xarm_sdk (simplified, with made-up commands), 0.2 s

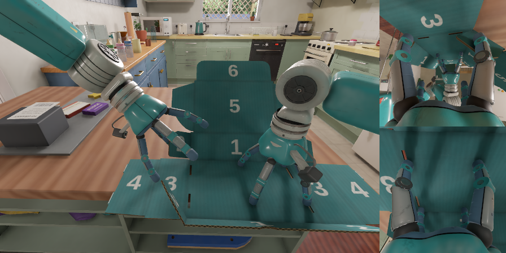R 432 -177 853, 0 0 -100, 72 69 0, 126, tips 0 -72 123, 73 0 123, 0 73 123, -73 0 123. L 443 20 928, -18 -68 -71, 81 31 -49, 126, tips 0 74 123, 72 0 123, 0 -73 123, -72 0 123. Base. Head 0 31. Camera 164 0 1151, 85 0 -52, 0 -100 0
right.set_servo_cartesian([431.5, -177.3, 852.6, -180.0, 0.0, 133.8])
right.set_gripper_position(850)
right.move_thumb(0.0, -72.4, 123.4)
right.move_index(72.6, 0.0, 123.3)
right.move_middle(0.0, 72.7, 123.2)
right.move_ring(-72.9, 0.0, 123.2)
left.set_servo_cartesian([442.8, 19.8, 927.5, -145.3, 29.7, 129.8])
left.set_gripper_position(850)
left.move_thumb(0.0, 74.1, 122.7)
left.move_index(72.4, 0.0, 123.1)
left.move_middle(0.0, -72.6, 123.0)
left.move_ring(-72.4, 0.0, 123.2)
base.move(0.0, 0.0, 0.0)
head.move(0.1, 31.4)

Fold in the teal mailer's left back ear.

right.set_servo_cartesian([430.2, -177.3, 843.0, -180.2, 0.0, 134.0])
right.set_gripper_position(790)
right.move_thumb(0.0, -66.8, 125.7)
right.move_index(67.9, 0.0, 125.2)
right.move_middle(0.0, 70.1, 124.8)
right.move_ring(-68.9, 0.0, 124.3)
left.set_servo_cartesian([435.7, -17.3, 932.1, -145.7, 28.6, 140.1])
left.move_thumb(0.0, 70.7, 123.9)
left.move_index(72.6, 0.0, 123.6)
left.move_middle(0.0, -72.6, 123.7)
left.move_ring(-72.7, 0.0, 123.8)
